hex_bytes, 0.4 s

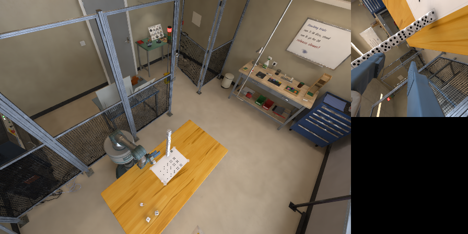R -112 1706 754, 59 27 76, -71 62 33, 57. Base. Camera 1926, 6 79 61, 100 -8 0

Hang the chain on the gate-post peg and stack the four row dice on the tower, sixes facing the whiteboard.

A0D840848817ABDA8A5E9800800800
